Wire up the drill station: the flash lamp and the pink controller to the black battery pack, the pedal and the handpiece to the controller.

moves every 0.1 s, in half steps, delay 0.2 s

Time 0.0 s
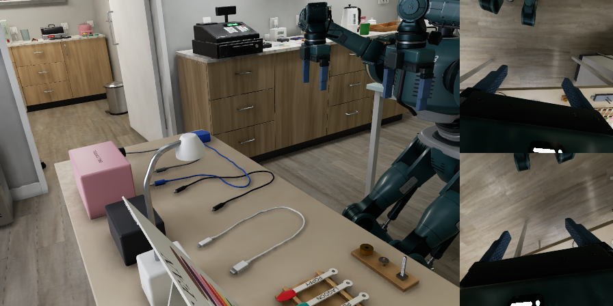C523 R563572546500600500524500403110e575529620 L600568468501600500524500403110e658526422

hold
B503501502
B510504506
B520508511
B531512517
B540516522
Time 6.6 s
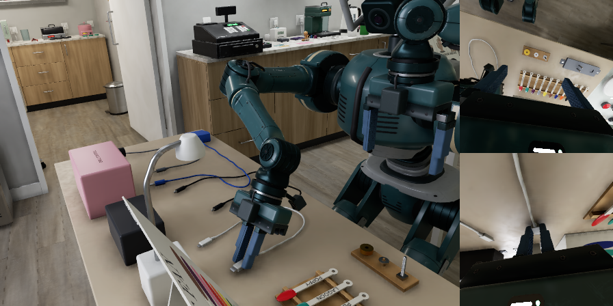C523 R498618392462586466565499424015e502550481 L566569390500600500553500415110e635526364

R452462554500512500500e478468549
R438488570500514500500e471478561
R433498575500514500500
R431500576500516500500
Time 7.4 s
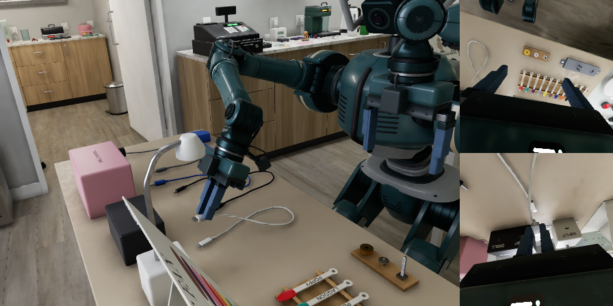C523 R478604414457586472553499415015e493541502 L566568390500600500553500415110e635526364

R460534504
R472526489500502500500
R478514487
R485502490500500500500
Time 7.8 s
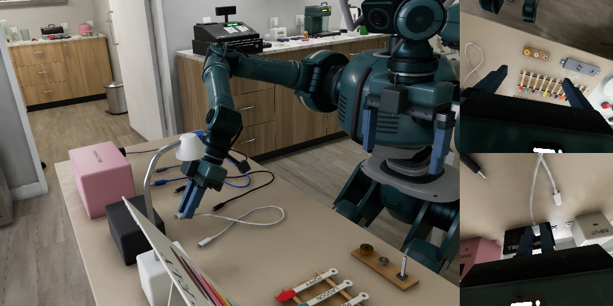C523 R467610421455586475549500413015e491544508 L566568390500600500553500415110e635526364

R493500496
hold
hold
hold
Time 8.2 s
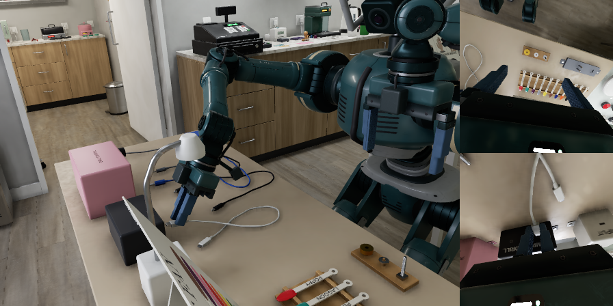C523 R464611419455586475548499412015e491546506 L566568390500600500553500415110e635526364

R498498499506500492500
R493498496510500483500
R493498496509500481500
R495498497507500486500
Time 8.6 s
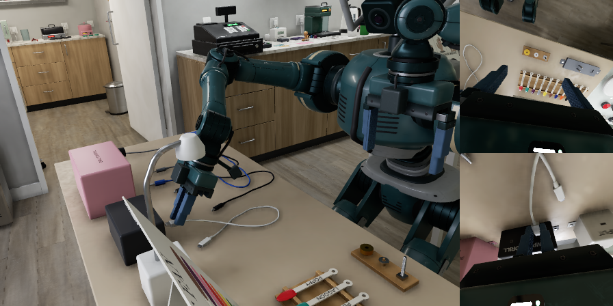C523 R464611419459588477548500412015e491546505 L566568390500600500553500415110e635526364

R499498498504500493500
hold
hold
hold
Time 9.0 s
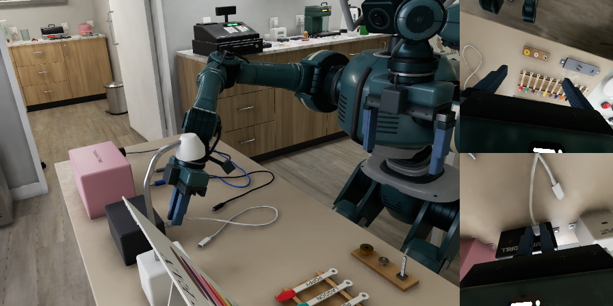C523 R463611418467592481548500412015e491548502 L566568390500600500553500415110e635526364

R493500496
R485500491
R481500491
R479496491500500500500
R475496490
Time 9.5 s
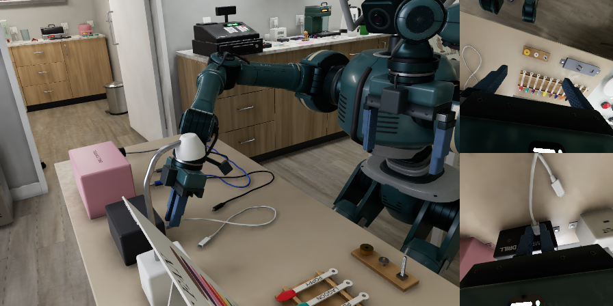C523 R461611417467593482548500412015e492549501 L566568390500600500553500415110e635526364

R470496489
R475496492
hold
hold
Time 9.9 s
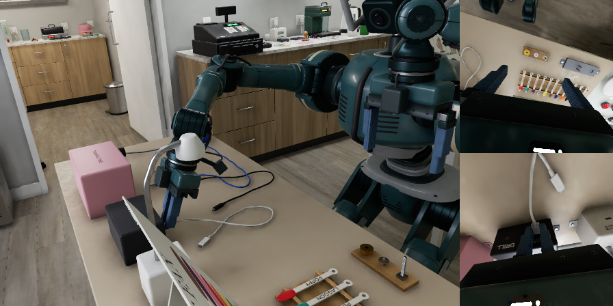C523 R460611417470594483549500413015e492550498 L566568390500600500553500415110e635526364

R486498495
R494498500
R498498501
R501498502
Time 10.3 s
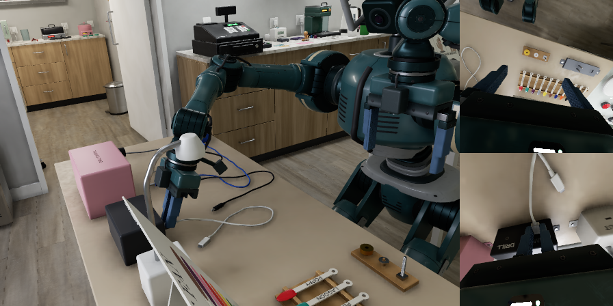C523 R460611417469594483548500412015e492550498 L566568390500600500553500415110e635526364

hold
hold
R502498501500500500513
hold
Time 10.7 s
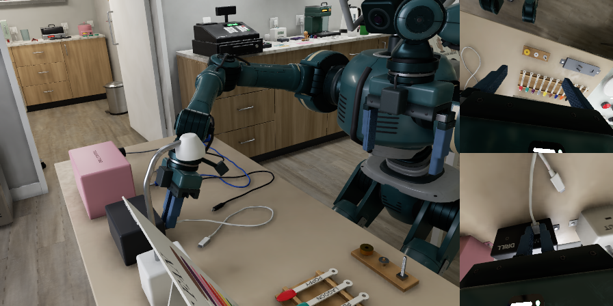C523 R460611417467593481548499412015e492549500 L566568390500600500553500415110e635526364

hold
R500500500
R500498500
R512480507
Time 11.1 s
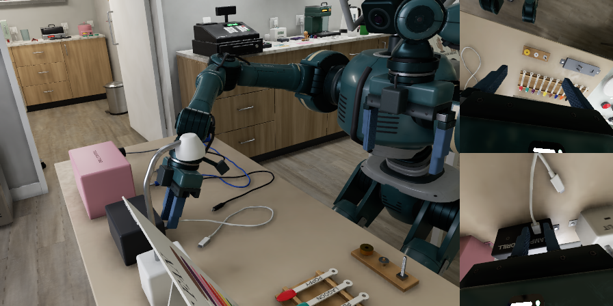C523 R460611417467593481548499412028e492549500 L566568390500600500553500415110e635526364

R528464513500498500500
R540462512497488503500
R545476505495478505500e497474530
R541490498495472505500
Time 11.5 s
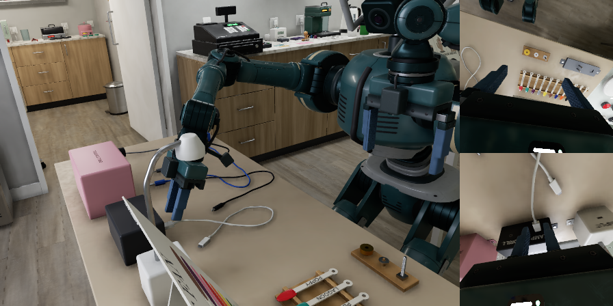C523 R464606419467593481550499413028e492547502 L566568390500600500553500415110e635526364

R537502492495468505500
R535508491493466506500
R535508491493466506500
R535506491493468506500
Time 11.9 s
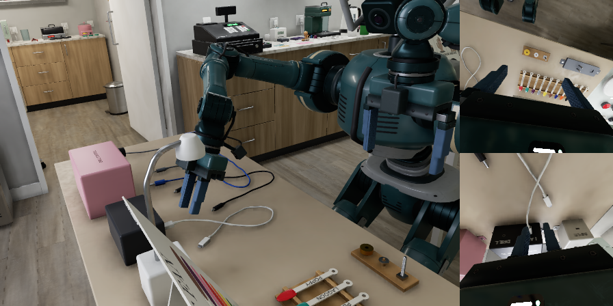C523 R472604418468590470567499426028e491543508 L566568390500600500553500415110e635526364

R533506491493470506500
R525504493495476505500
R517502495497484503500
R510502497498492501500
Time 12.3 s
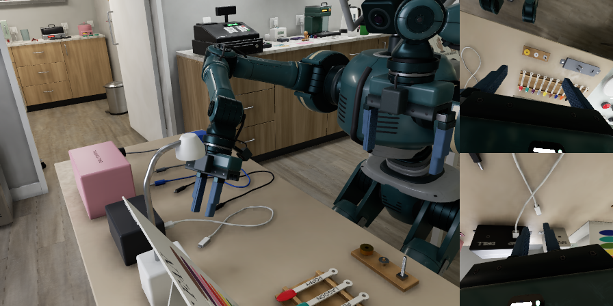C523 R479606416472587459582500443028e490545512 L566568390500600500553500415110e635526364

hold
R500500500
hold
R498502499
R494518493
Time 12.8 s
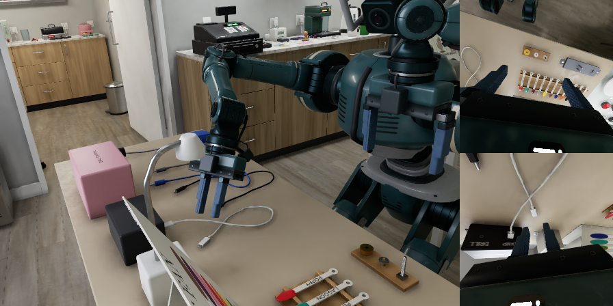C523 R481606415474586457585500447028e489545513 L566568390500600500553500415110e635526364

R491538488500502500500
R491548488
R493546487500502500500
R496540493
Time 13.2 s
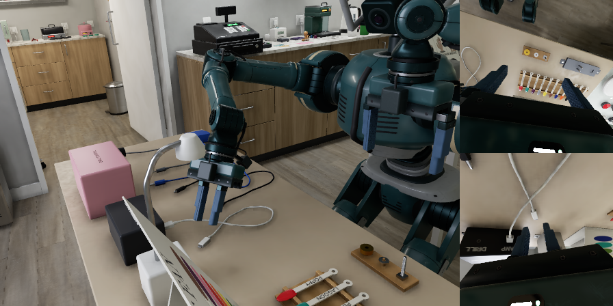C523 R479611414473586457585500447028e489547511 L566568390500600500553500415110e635526364

R497536497
R500526500
R502518499
R500508500
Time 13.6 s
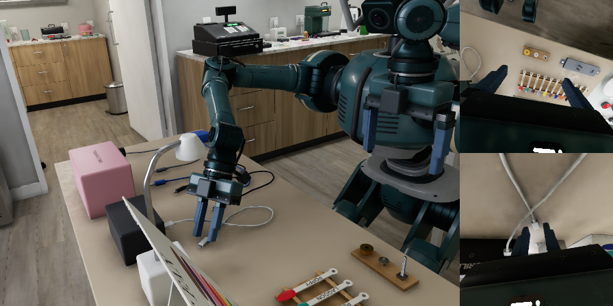C523 R478619412473586457584500446028e489552509 L566568390500600500553500415110e635526364

hold
hold
R500502500500500500472
hold
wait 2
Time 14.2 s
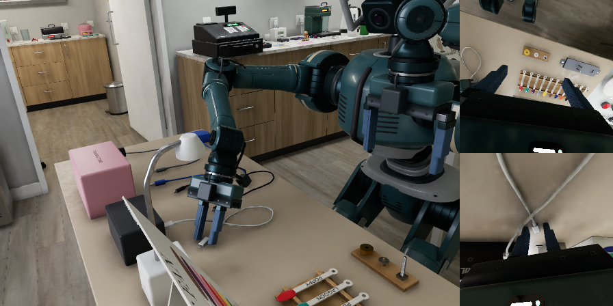C523 R478620412473586457584500446028e489553508 L566568390500600500553500415110e635526364

hold
hold
R499490498
R501466496500502500500e504478499
R504450484500510500500e510466485
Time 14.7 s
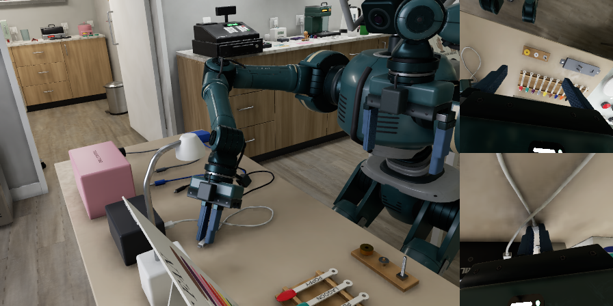C523 R478620412473586457584500446012e489553508 L566568390500600500553500415110e635526364

R514458467500522500500
R517474454500530500500
R518486450500534500500
R518492452500534500500
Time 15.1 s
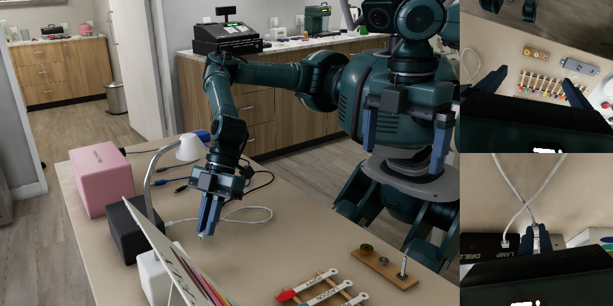C523 R480613409470586459580500440012e491548504 L566568390500600500553500415110e635526364

R520492451500534500500
R516492452501532502500
R515496455501530502500
R502502462498522501500
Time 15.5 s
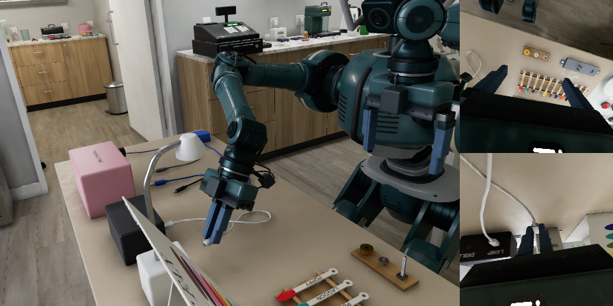C523 R484610399461586468563499422012e497547489 L566568390500600500553500415110e635526364

R484508469498512501500
R471510477
R473506482
R482500488
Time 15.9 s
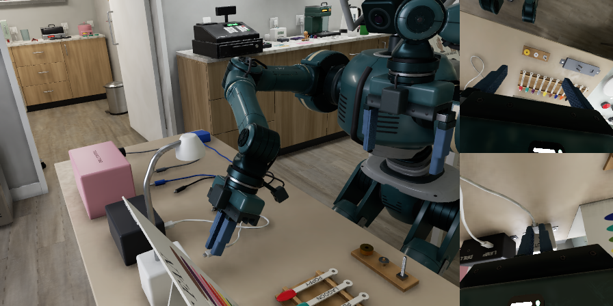C523 R484611391456586475549499413012e505550478 L566568390500600500553500415110e635526364

hold
hold
R500500500500502500500
hold
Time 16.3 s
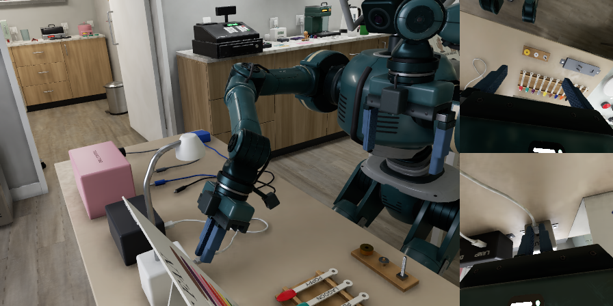C523 R480611388456586475549499413012e506552476 L566568390500600500553500415110e635526364

hold
R496500499
R491500496
R488500495
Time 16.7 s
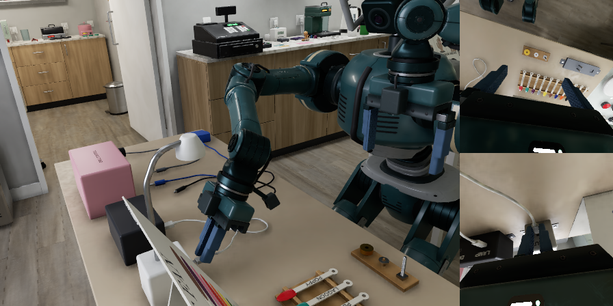C523 R480611388456586475548499412012e506552476 L566568390500600500553500415110e635526364

R486498493
R484498494
R480498495
R476498494
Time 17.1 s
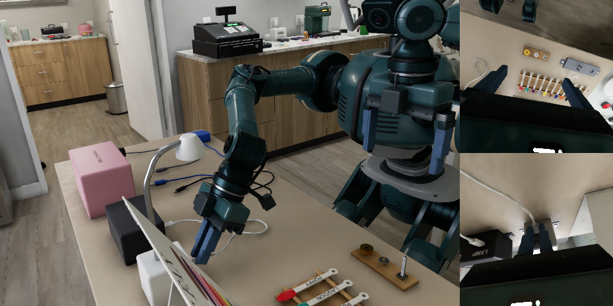C523 R478611387456586475548499412012e507553475 L566568390500600500553500415110e635526364

R471498493
R472498495
hold
hold
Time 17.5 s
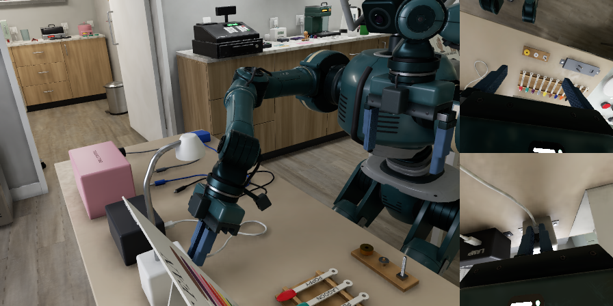C523 R476611386458587476549499413012e508555473 L566568390500600500553500415110e635526364

R485498500
R494498500
R498498501
R502498501
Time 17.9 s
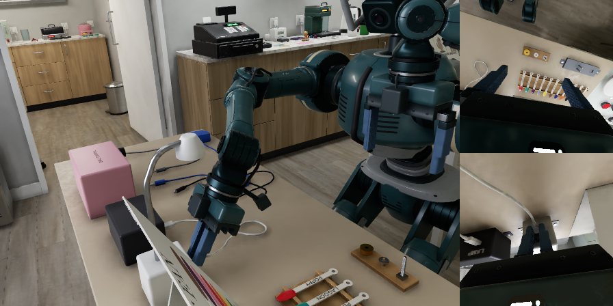C523 R476611386457587475549499413012e508555474 L566568390500600500553500415110e635526364

hold
hold
R502498501500500500517
hold
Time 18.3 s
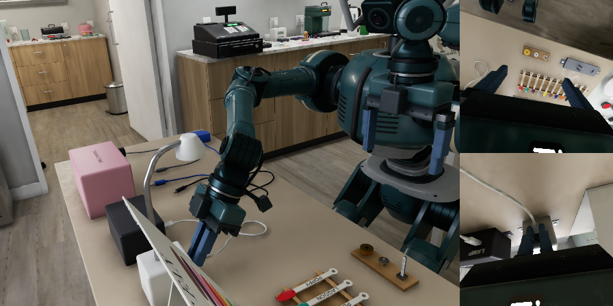C523 R476611386456586475548499412012e507554474 L565568390500600500553500415110e635526364

hold
hold
R502498501
R515478509
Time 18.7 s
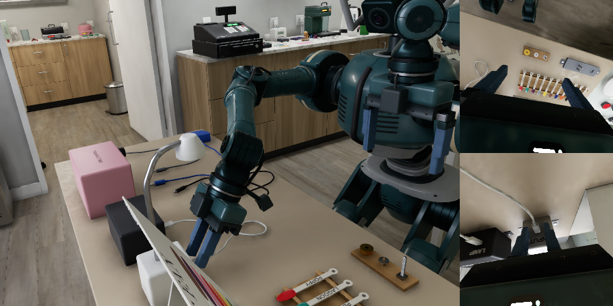C523 R477611386456586475548499412029e507554474 L566568390500600500553500415110e635526364

R528460522
R531460554500494500500
R529474586500488500500
R521486604500486500500
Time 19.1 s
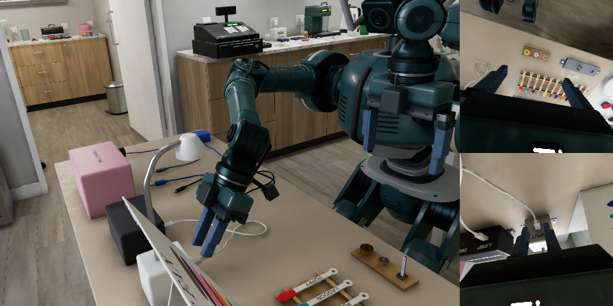C523 R481606389456586475549499413029e506550477 L566568390500600500553500415110e635526364

R516496609502486499500
R512502610501484498500
R511504613501484498500
R510506611502484499500
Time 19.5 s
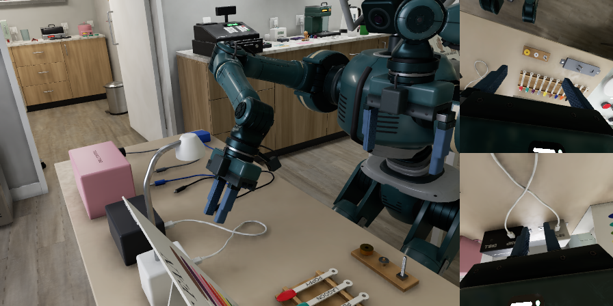C523 R485603411458586470558500418029e496541497 L566568390500600501553500415110e635526364

R508510610502484499500e484494612
R506512608502484499500
R506512602502484499500
R504510580501488498500
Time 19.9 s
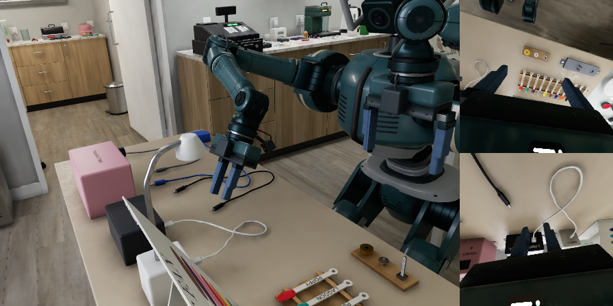C523 R487604434462586465567500426029e490539520 L566568390500600501553500415110e635526364

R502506555501490498500
R501504529
hold
hold
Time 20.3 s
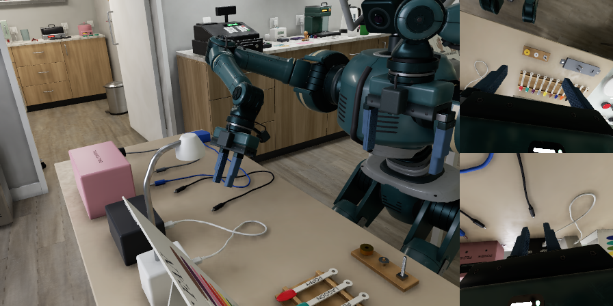C523 R488606449466586463573499432029e490542540 L566568390500600500553500415110e635526364

hold
R493518496500502500500
R485538491
R485548490500502500500
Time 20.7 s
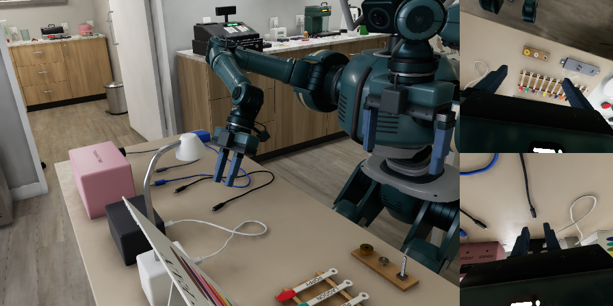C523 R488606449466586463573500432029e490542541 L566568390500600500553500415110e635526364

R487548489500502500500
R494542493e494512485
R498534499
R500524500
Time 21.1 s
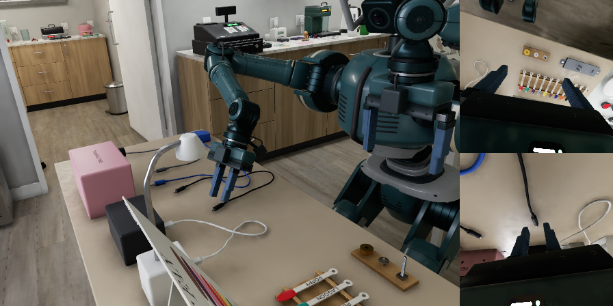C523 R485616447465586464572500431029e488546537 L566568390500600500553500415110e635526364

R500518500
hold
R500504500
hold
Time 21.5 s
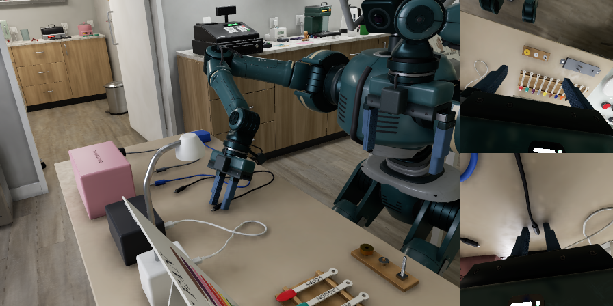C523 R485621447465586464572500431029e488548536 L566568390500600500553500415110e635526364

hold
R500504500500502500471
hold
hold
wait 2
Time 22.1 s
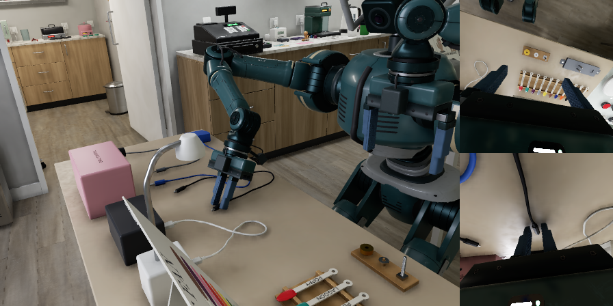C523 R485621447464586464571500430017e488548536 L566568390500600500553500415110e635526364

hold
R499492498
R495472497
R479458489500504500500
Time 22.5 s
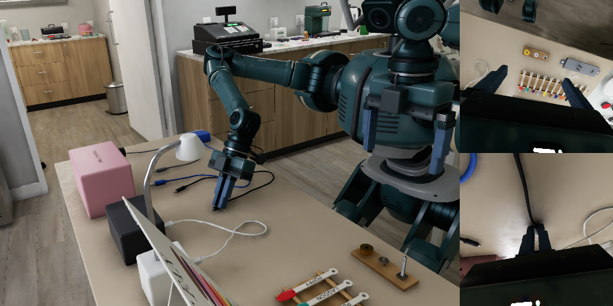C523 R485621447464586464571500430010e488548536 L566568390500600500553500415110e635526364

R451462480500514500500
R430474471500522500500
R421488467500526500500
R423494468500526500500
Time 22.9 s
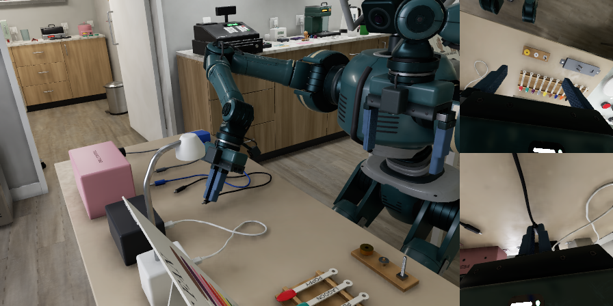C523 R478613444463586466567500425010e488545535 L566568390500600500553500415110e635526364

R428496471499524502500
R440496474499518502500
R451498478500512500500e502500467
R462498483500508500500
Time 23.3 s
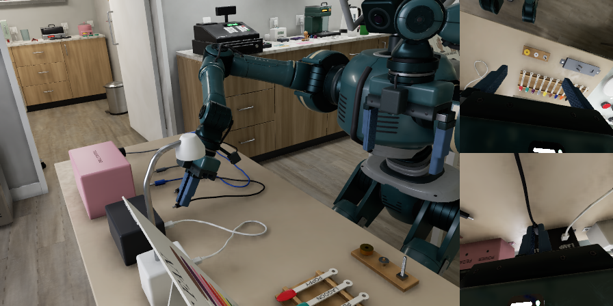C523 R463612438457586473552500415010e488546526 L566568390500600500553500415110e635526364

R474498486
R485500491
hold
hold
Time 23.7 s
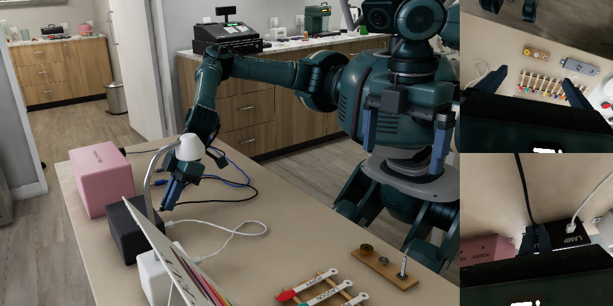C523 R455612434456586475548500412010e488547521 L566568390500600500553500415110e635526364

hold
hold
hold
R499500502
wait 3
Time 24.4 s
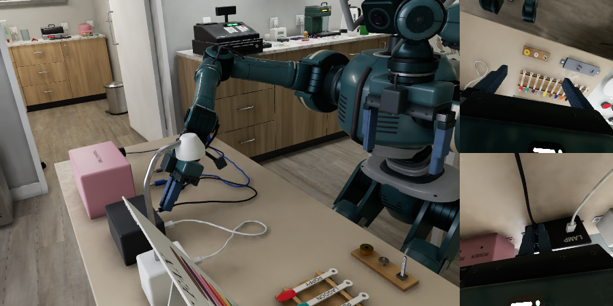C523 R455612434456586475548500412010e488547520 L566568390500600500553500415110e635526364

R497500497
R492498492
R489500490
R487500491
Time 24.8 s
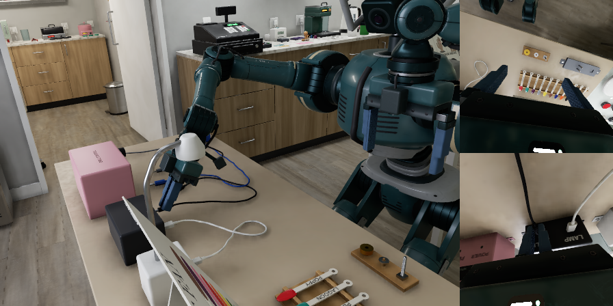C523 R454612434456586475548500412010e488547520 L566568390500600500553500415110e635526364

R483498492
R481496491
R477496490
R472496489
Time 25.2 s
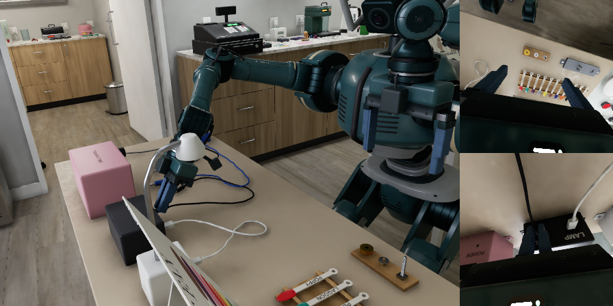C523 R452612432457587476548500412010e488548518 L566568390500600500553500415110e635526364

R475496490
hold
hold
R489496497
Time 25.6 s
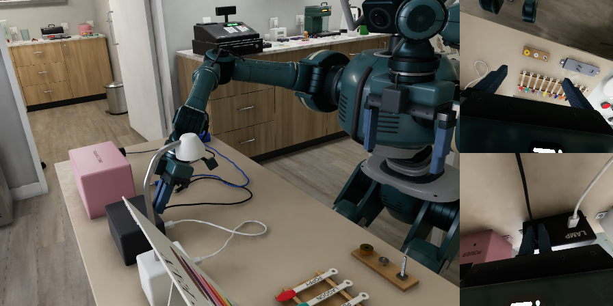C523 R451612432458588476549500413010e488548516 L566568390500600500553500415110e635526364

R496498499
R500500500
R502500501
hold
R502500501
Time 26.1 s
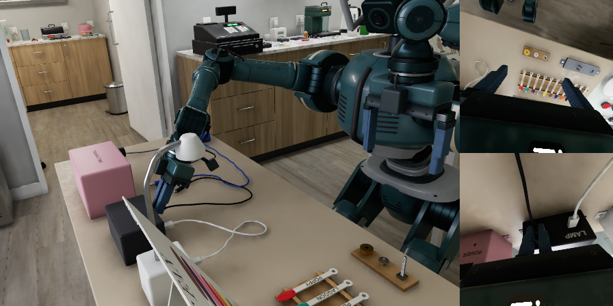C523 R451612432456587476548500412010e488548517 L566568390500600500553500415110e635526364

hold
hold
R502500501500500500520
hold
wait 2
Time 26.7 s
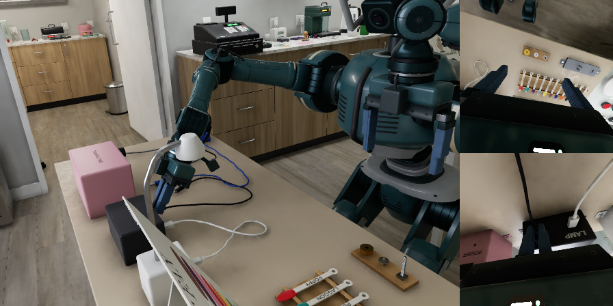C523 R451612432456586475548499412010e488548518 L566568390500600500553500415110e635526364

hold
hold
R507488504
R520470511
R528460530500496500500
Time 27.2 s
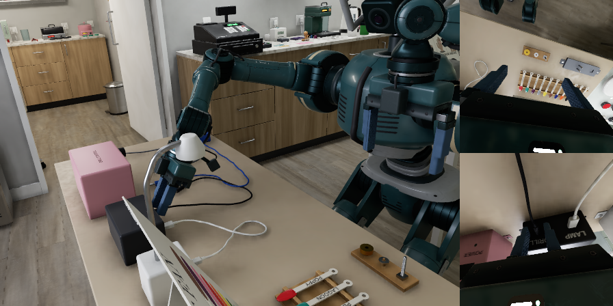C523 R451612432456586475548500412030e488548518 L566568390500600500553500415110e635526364

R531464556500486500500
R525474578500478500500
R517488589500474500500
R511498590502472499500
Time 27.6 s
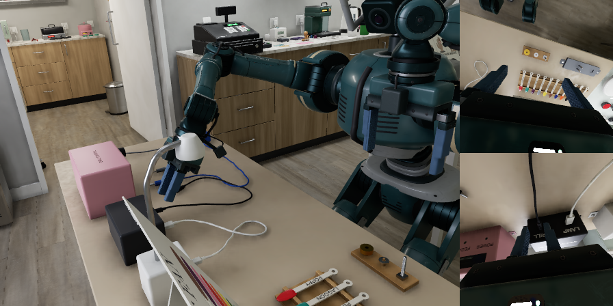C523 R456605438457586473552500415030e488544527 L566568390500600500553500415110e635526364

R510504593501470498500e523516610
R507508591499470498500e530520606
R503512590500470500500
R501512576500474500500
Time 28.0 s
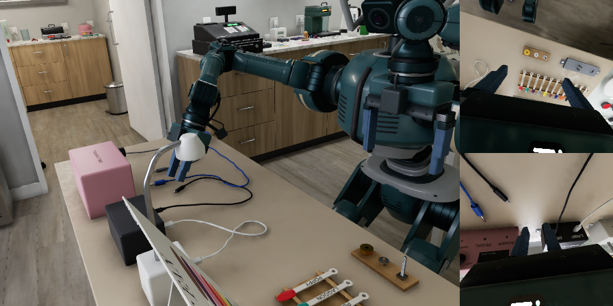C523 R459604457463586465568500427030e491546550 L566568390500600500553500415110e635526364

R501510558502480499500
R500506533502488499500
R500502515
hold
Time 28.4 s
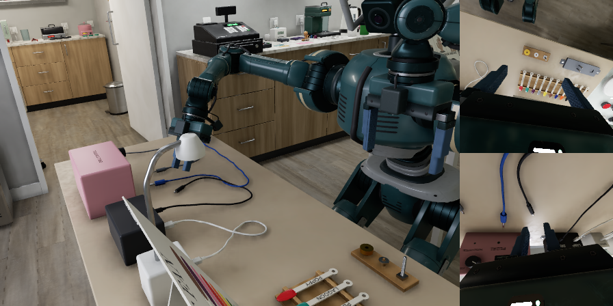C523 R460606473470586459581500441030e498552568 L566568390500600500553500415110e635526364

hold
hold
R495520495500498500500
R491538490500496500500
